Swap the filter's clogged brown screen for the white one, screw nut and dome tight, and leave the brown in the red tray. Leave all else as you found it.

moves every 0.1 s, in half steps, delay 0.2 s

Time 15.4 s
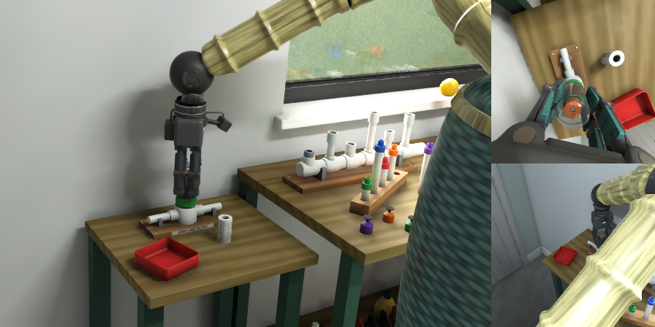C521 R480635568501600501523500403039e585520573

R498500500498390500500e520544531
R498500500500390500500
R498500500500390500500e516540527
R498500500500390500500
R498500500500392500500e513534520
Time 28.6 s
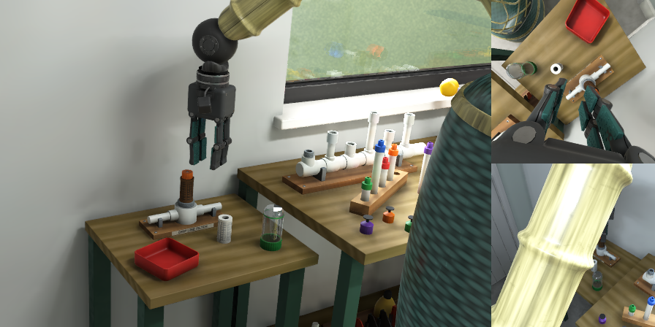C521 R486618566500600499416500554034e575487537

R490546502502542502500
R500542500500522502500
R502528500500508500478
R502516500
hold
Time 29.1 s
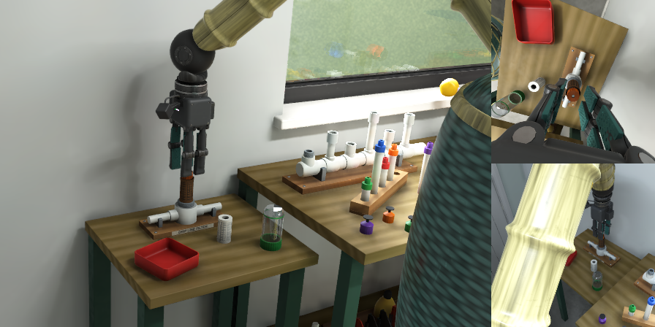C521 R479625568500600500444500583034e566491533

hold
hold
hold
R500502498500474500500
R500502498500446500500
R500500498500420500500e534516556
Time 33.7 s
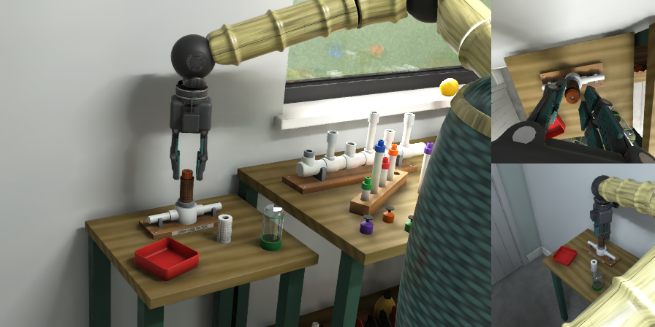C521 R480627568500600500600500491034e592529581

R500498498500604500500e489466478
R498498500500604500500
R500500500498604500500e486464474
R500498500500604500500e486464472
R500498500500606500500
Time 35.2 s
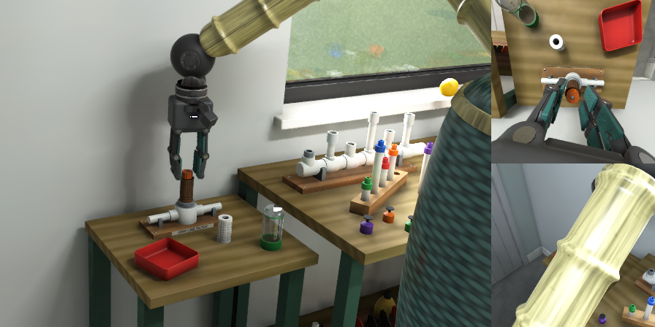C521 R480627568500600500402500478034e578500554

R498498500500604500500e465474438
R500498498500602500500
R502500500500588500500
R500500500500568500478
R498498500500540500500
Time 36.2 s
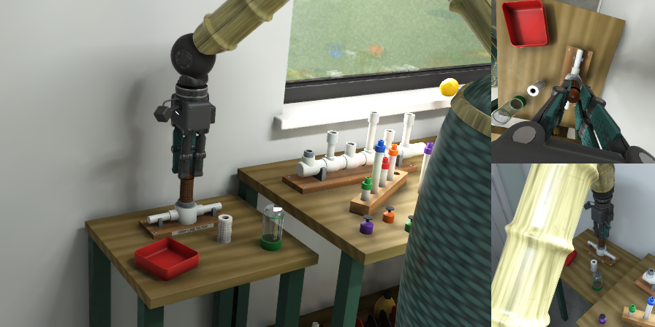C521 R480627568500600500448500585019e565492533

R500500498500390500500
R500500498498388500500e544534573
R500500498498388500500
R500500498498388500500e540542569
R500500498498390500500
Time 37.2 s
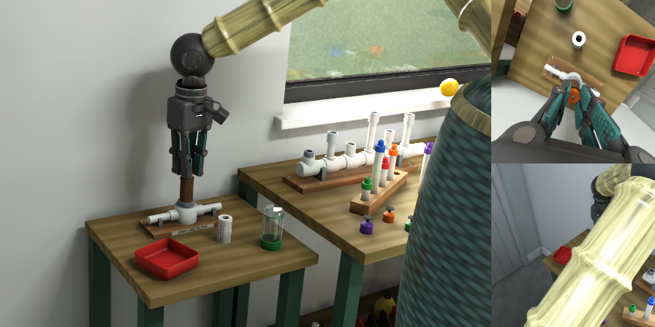C521 R480627568500600500438500422018e583507564

R500500498498388500500
R500500498500388500500e521546537
R500500498500390500500
R500500498500390500500e516542531
R500500500500390500500
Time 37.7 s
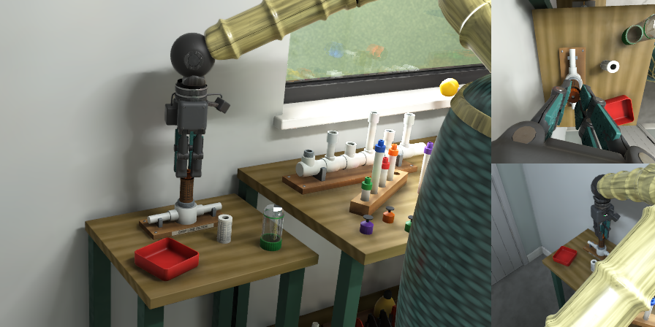C521 R480627568500600500543500410018e590521576

R500500500500390500500e514542526
R502500500500390500500
R502500500500390500500e511538522
R500500500500392500500
R500500500500394500500e508534517
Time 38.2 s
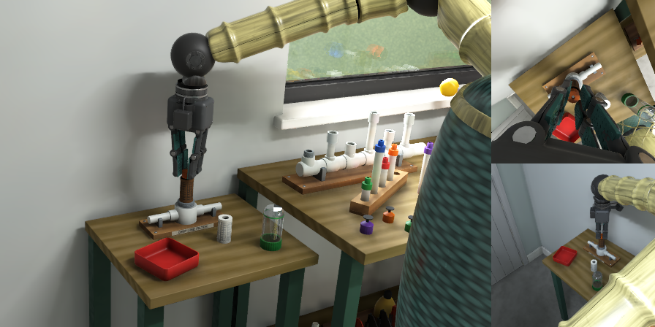C521 R480627568500600500598500480018e593529581

R500500500500394500500e508536517
R502500500500396500500
R502500500502396500500e506528513
R502500500502396500500
R502500500500406500500e505524509
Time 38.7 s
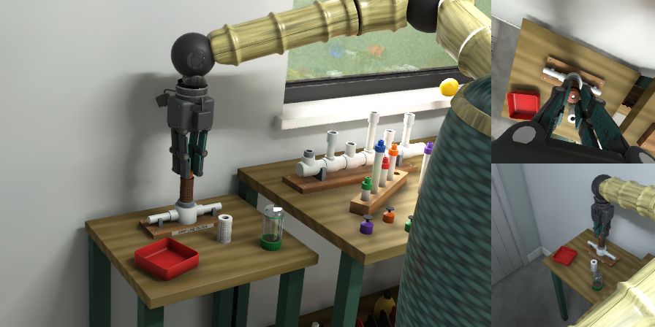C521 R480626568500600500564500577018e595539587

R502500500500422498500
R502500500500450500500
R502500500500480500500e501508504
hold
hold
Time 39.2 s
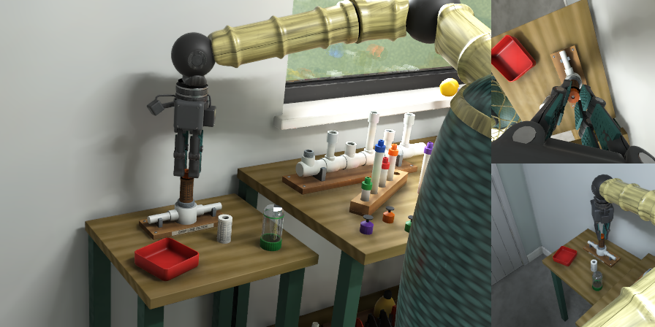C521 R480626568499600500503500600018e596543588

R502500500500504498515
R502500500500510498500
R502500500500532500500
R500498498500556500500e497486493
R498498498500580500500
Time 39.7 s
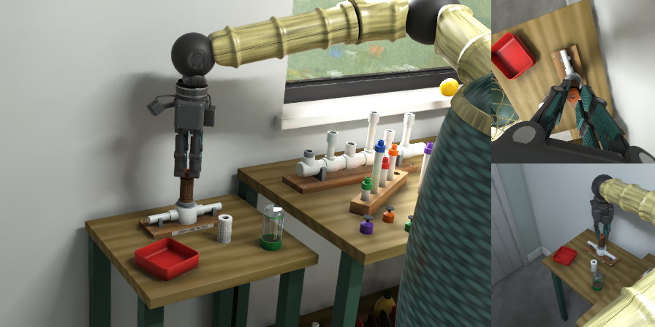C521 R480627568500600500504500600030e596543588

R498500498500596500500e493478491
R500498500500604500500
R500500500500606500500e494474489
R500498500500608500500
R500500500500610500500e492470485
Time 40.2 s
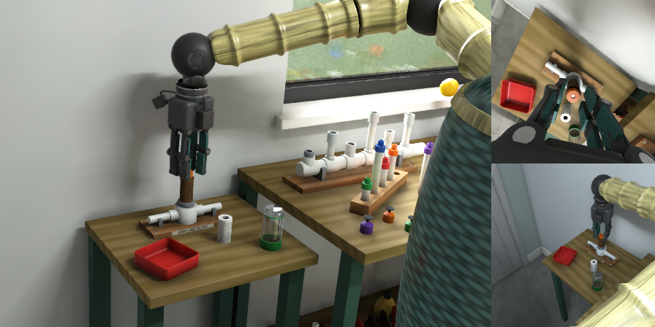C521 R480626568500600500577500563033e595536585

R500498498500610500500
R500500498500608500500e490470482
R498498500500608500500
R500500500498608500500e489468480
R498498498500608500500
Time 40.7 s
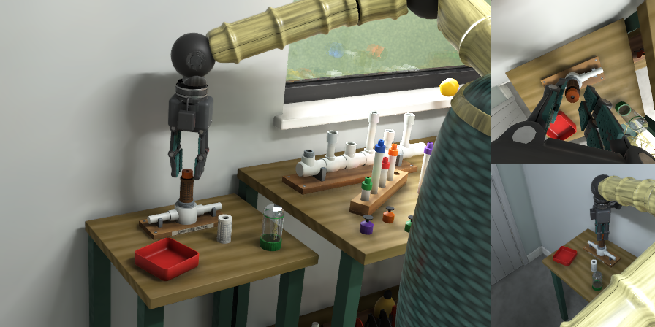C521 R480626568500600500598500478033e593529582

R500498498500608500500e487464476
R500498500500608500500
R500500500500610500500e486464472
R500498500500610500500
R500498498500608500500
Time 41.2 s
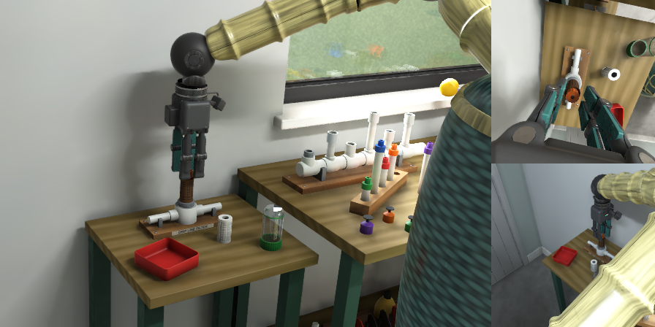C521 R480627568500600500524500403034e589517573

R500498500500608500500e481460463
R498500498500608500500
R500500500500608500500
R500498498500608500500e474460454
R498498498500608500500
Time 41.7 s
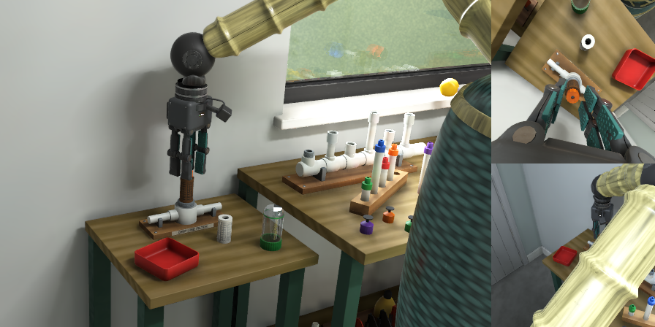C521 R480627568500600500430500428033e582506562

R500500500500608502500
R500500500500608500500e468464443
R500498498500608500500
R500500500498610500500e464472440
R500498500500606500500
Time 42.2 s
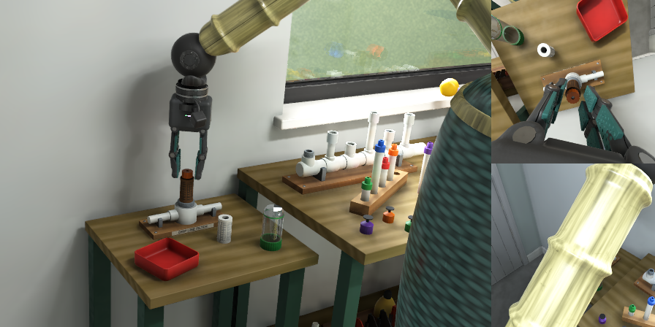C521 R480626568500600500402500520033e574496547

R500498500500592500500e468480445
R498500498500572500479
R500500500500544500500
R500500500
R500498498500482500500
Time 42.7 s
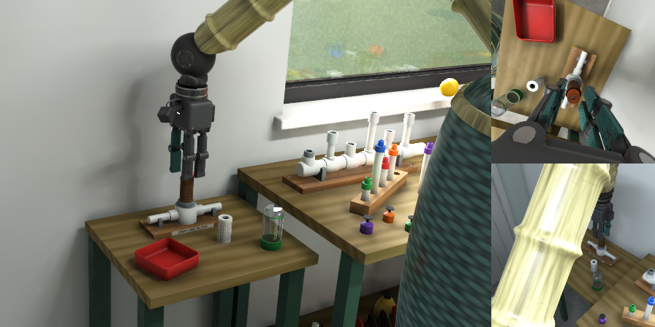C521 R480627568500600500449500586022e566492534

R500498498500450500500e521510535
R500498498500420500493
R500498498500400500504e539524566
R500498498500390500500
R500498498498388500500
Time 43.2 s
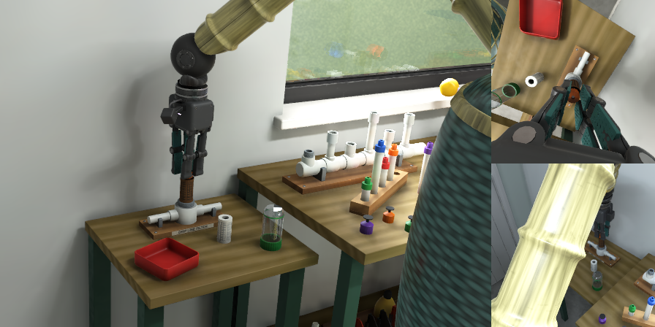C521 R480627568500600500420500560018e571494543

R500498498498388500500e540538571
R500498498498388500500
R500498498498388500500e537544564
R500498498500390500500
R500498498500390500500e532548555
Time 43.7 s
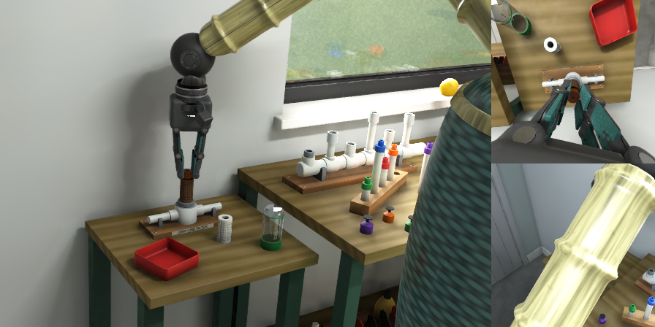C521 R480626568500600500407500463018e581504560

R500498498500390500500
R500498498498388500500
R500498498498388500500e524548544
R500498498498390500500
R500498498500390500500e521544535
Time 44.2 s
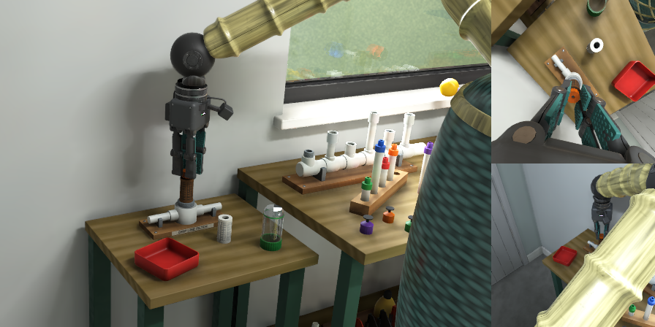C521 R480626568500600500483500401018e588515572

R500498498500390500500
R500498498500390500500e516542531
R500498500500390500500
R502498500498390500500e515538524
R502498500500390500500e513538522
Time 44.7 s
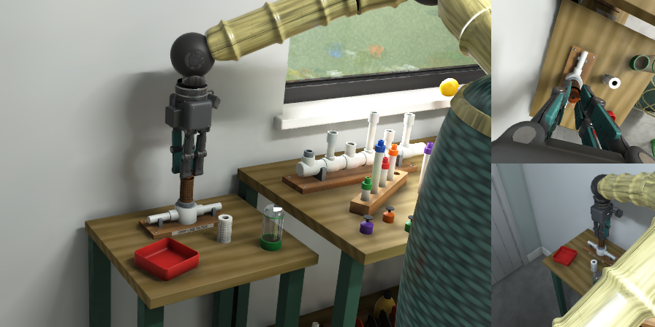C521 R480626568500600501575500434018e592526580

R502498500500390500500e511536520
R500498500500392500500e509538520
R500498500500394500500
R500498500500396500500e506528513
R502498500502396500500e506528513
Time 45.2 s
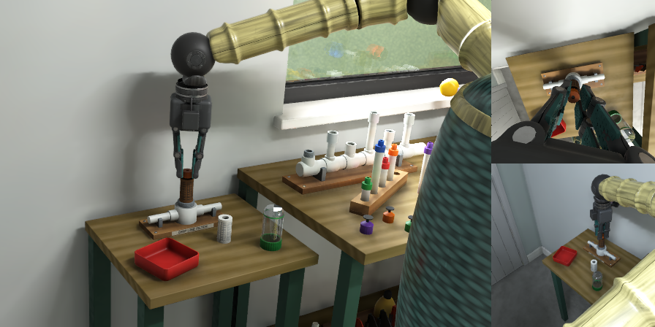C521 R480626568500600500598500519018e594534584

R502498500502396500500
R502498500500394500500e504526511
R502498500502404498500
R502498500502420500500e501518506
R502498500500448500500
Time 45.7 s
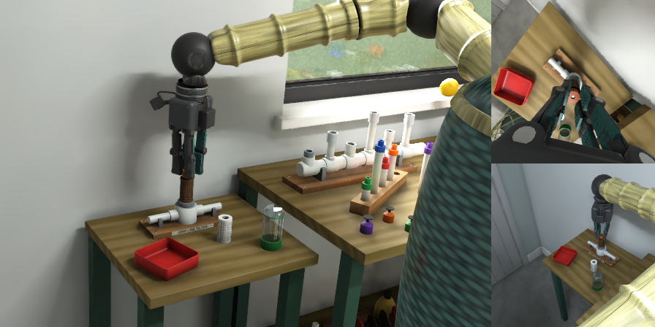C521 R480626568500600500531500595018e596542588

R502498500500478500500
hold
hold
R502498500500504500515
R502498500500510500500
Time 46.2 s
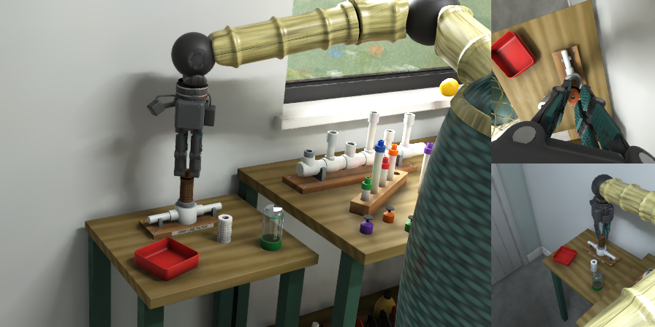C521 R480626568499600500500500600018e596544588

R500498500500532500500e498494498
R498500498500556498500
R498500498500580498500e497484493
R500498498500596500500
R500500498500602500500e496474489
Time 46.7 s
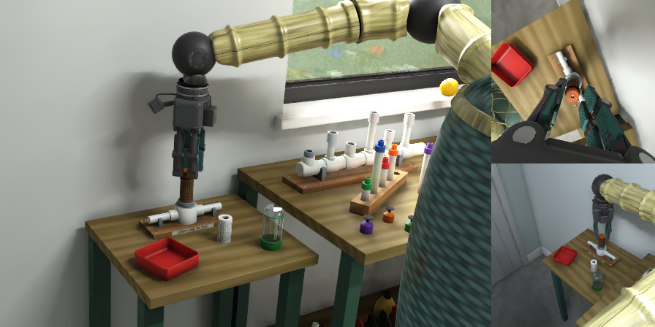C521 R480626568500600500529500596033e596541587

R500500500500604500500
R500500500500606500500e496472487
R500498500500608500500
R500498498500608500500e492470485
R498498498500608500500
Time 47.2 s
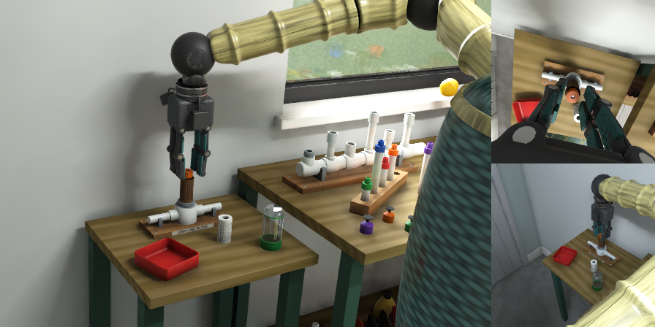C521 R480626568500600500595500531033e594533584

R500500500500610500500e492468483
R500498500500610500500
R500498498500608500500e491466480
R500498498500608500500
R500500500500608500500e488464474
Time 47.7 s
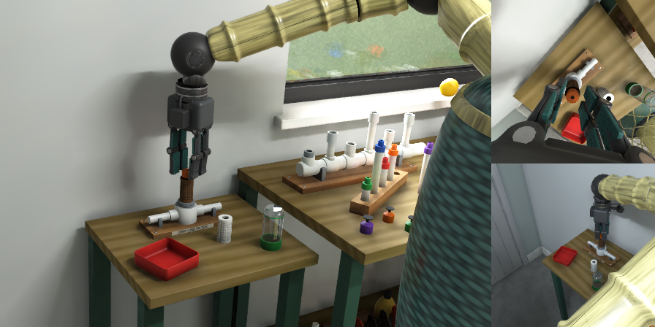C521 R480626568500600500576500436033e591525579

R500500500500610500500
R498498500500610500500e484460469
R498498500500608500500
R500500498498608500500e481460465
R500500498500608502500
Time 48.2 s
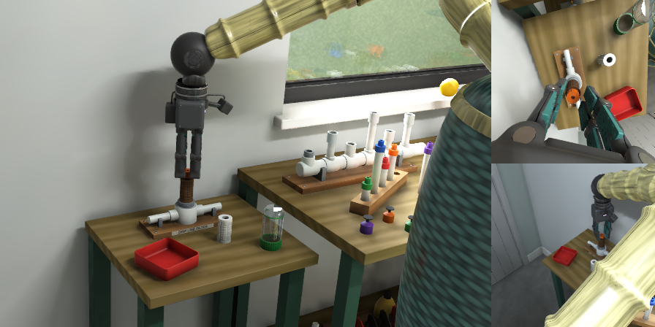C521 R480626568500600500486500401033e587514571

R500498498500608500500e478460458
R498498498500608500500
R500500500500610500500e473462452
R500498500500610500500
R500498500500608500500
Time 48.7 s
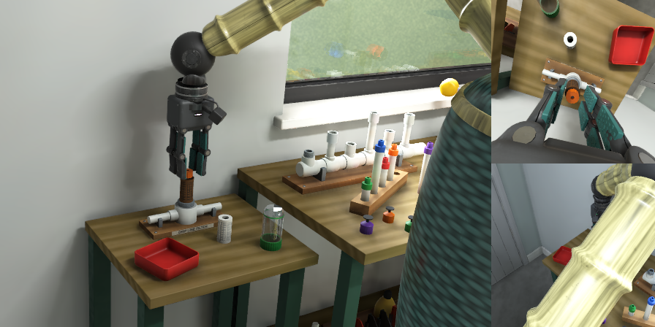C521 R480626568500600500409500459033e581503559

R500500500500608500500e466466440
R500500498500608500500
R500498500500606500500
R498498498500594500500e468478445
R498498498500576500479
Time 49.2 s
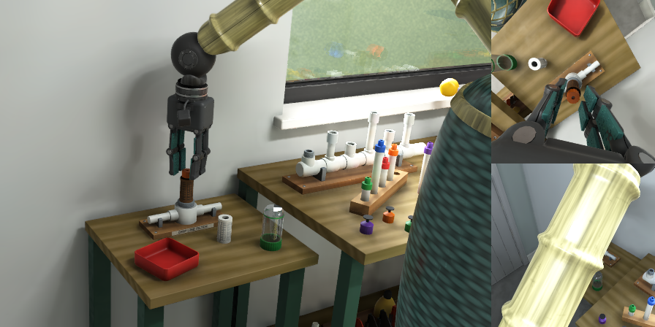C521 R480626568500600500417500556033e571494542

R502502502500548500500
R500500500500520500500
R500498498500484500500
R500498500500452500500
R500500500500424500500e531518553
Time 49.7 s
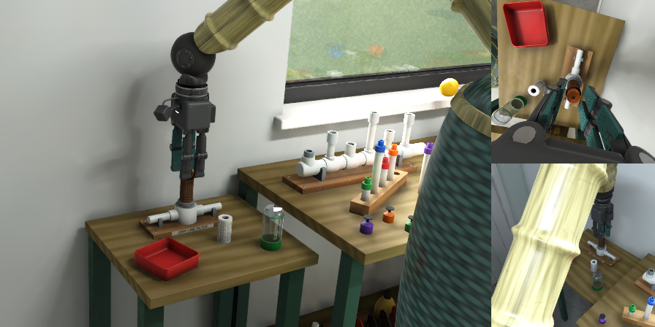C521 R480626568500600500451500587032e568492536

R500500498500402500500
R500500498500390500500
R500500498500388500493e540536571
R500500498498388500504
R500500498498390500500
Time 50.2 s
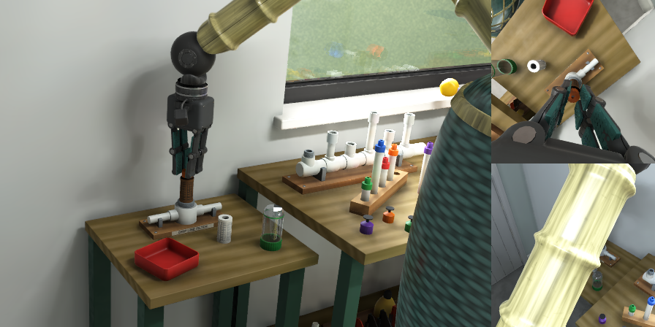C521 R480626568500600501403500525018e576498551

R500500498498390500500e534544560
R500500498500390500500e534548560
R500500498500390500500
R500500498498390500500e525548548
R500500498498390500500
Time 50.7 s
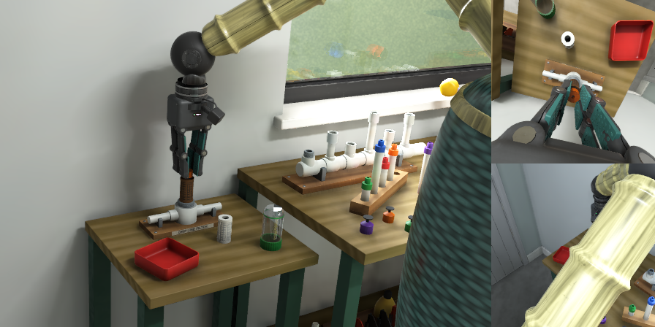C521 R480626568500600500421500438018e583507563

R500500498500388500500e522546542
R500500498500388500500
R500500498500390500500e519544535
R500500498500390500500
R500500500500390500500e514542528
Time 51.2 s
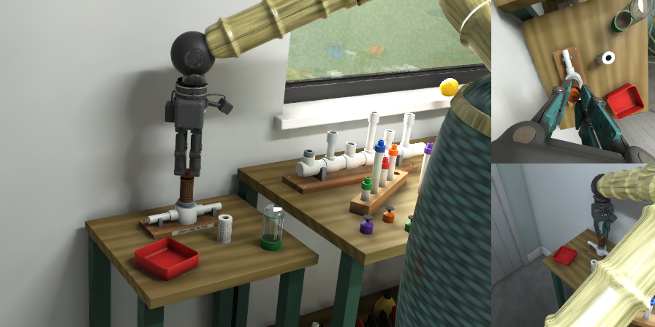C521 R480626568500600500522500402018e590520576

R500500498500390500500e514542526
R500500500500390500500
R502500500500390500500e511536522
R502500500500390500500e511538522
R502500500500392500500
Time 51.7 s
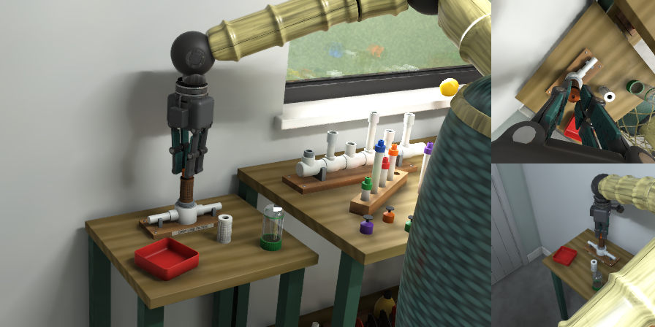C521 R480626568500600500595500468018e593530582

R500500500502394500500e506532515
R500500500502396500500
R502500500500396500500e506530513
R502500500500396500500
R502500500500394500500e506526511
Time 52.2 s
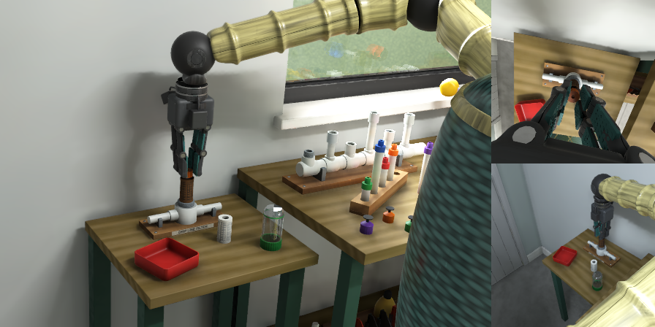C521 R480626568500600500579500561018e595538586

R502500500502404500500e504526511
R502500500502420500500
R502500500500444498500
R502500500500474498500
R500500500
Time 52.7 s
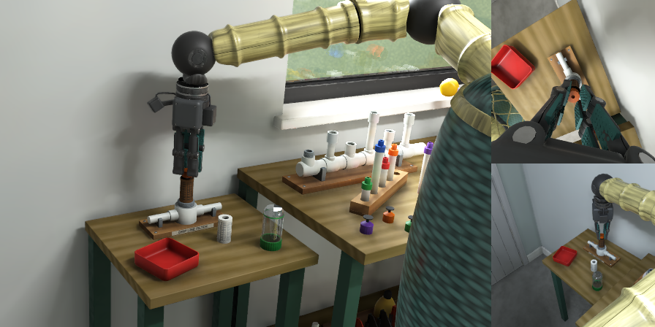C521 R480626568499600500512500599018e596543588

hold
hold
R502494500e504504503
R502490500
R502492500
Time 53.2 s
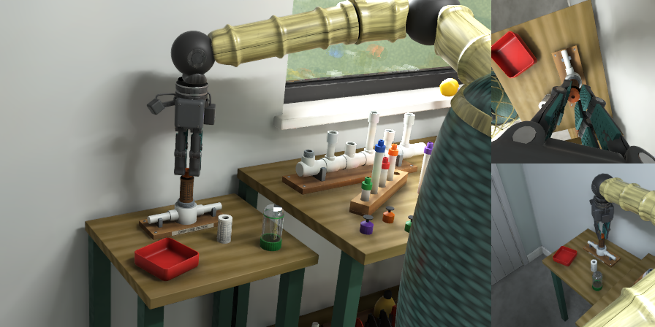C521 R480625568500600500500500600018e596544588

hold
hold
hold
R500486500500502500500
R500474498500504500500
R505466495500510500500
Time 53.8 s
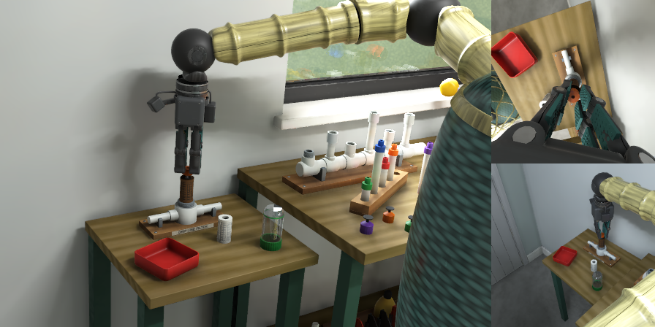C521 R480624568500600500501500600018e597544588

R508468487500512500500
R521480469500514500500e514482498
R534498448500514500500e522486501
R546512432500514500500e524488503
R552520421500514500500e522490503
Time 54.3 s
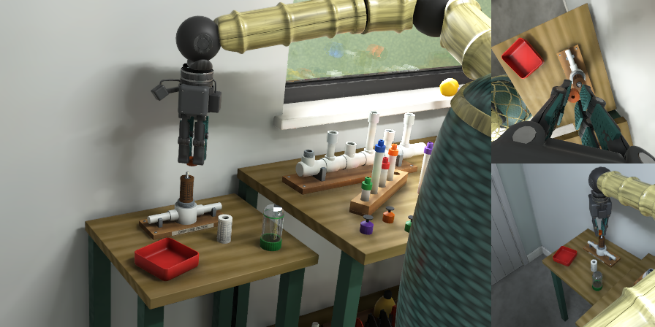C521 R484618562499600500511500599018e600538588

R554528419498514498500e520492503
R554534421498514498500e514496502
R551544427498514500500e510500503
R546556432500514500500e499508504
R531572452498514500500e489522504
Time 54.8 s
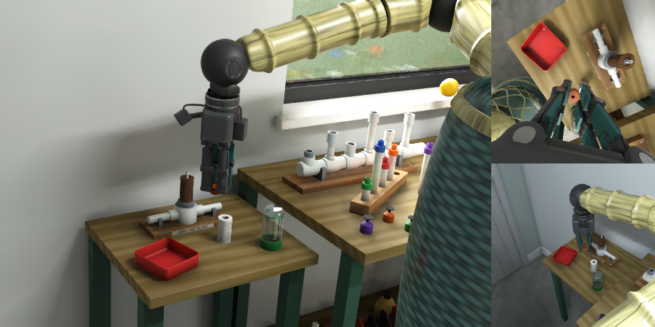C521 R497625543500600501523499597018e604536588

R516584474498514500500e481534505
R505588491498514500500e479540507
R503580496500512500500e479538505
R500560498e485530504
R500538500e490520502
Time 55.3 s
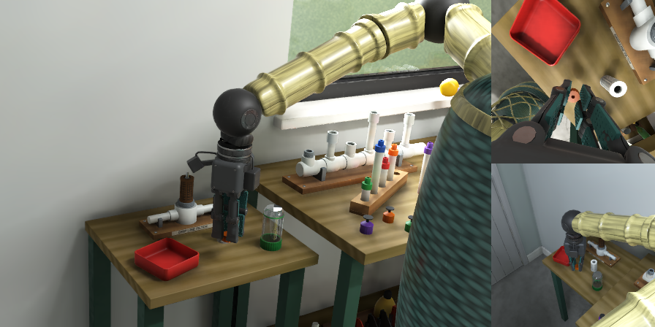C521 R503647534500600500536500593018e600545590

R500522500e495516503
R500518500e496510501
hold
hold
hold
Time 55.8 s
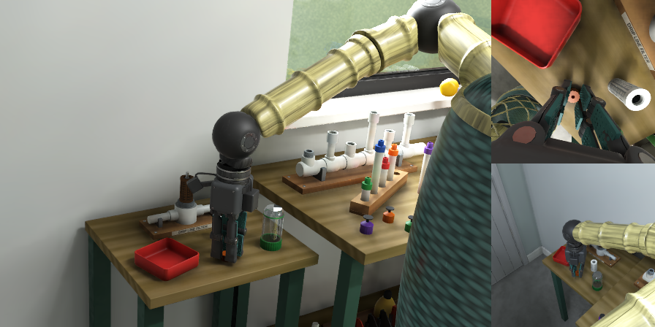C521 R503654534500600500537500593018e599548590

R500500500
R500498500500502500525
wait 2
R498498500
R498496500
R500486500
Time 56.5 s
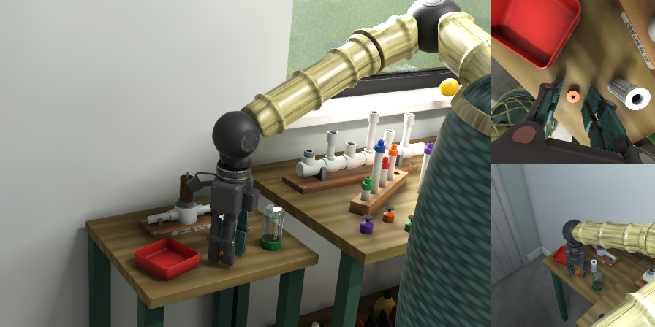C521 R503654534500600500538500593044e599548590

R500472500
R500446500e516474498
R500424500e519466495
R497406504e525456494
R492402511e524454491
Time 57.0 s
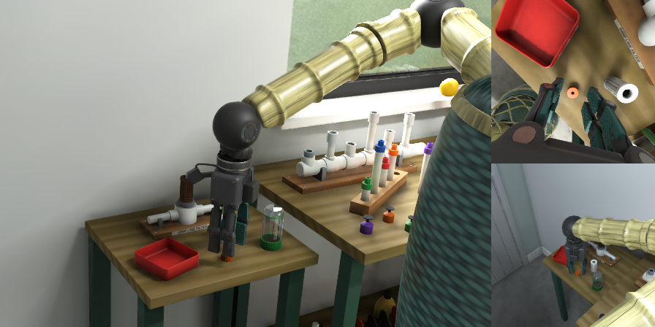C521 R503645534500600500538500593044e601542590

R477412531e515464492
R462428553e503478492
R451448572e495492495
R446464579e486506498
R441476584e478510497
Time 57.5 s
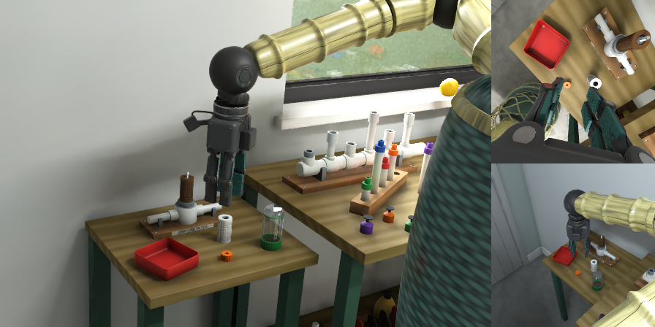C521 R497623543500600500538500593044e605534588

R441484584e472512496
R448492577e472512496
R456502564e474512496
R472520540e480516499
R487538518e487524504
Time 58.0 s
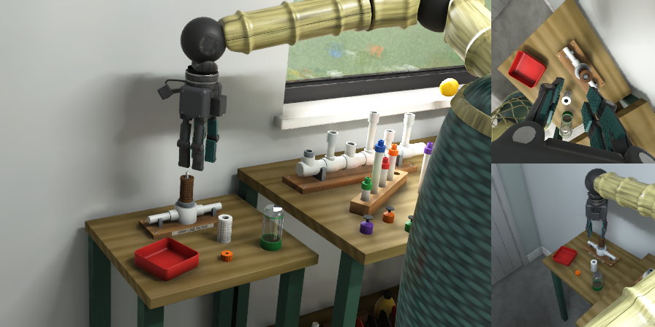C521 R483617564500600499538501593044e598538587

R495554505e491528507
R498564500e493530507
R500554498
R500534498
R500514498
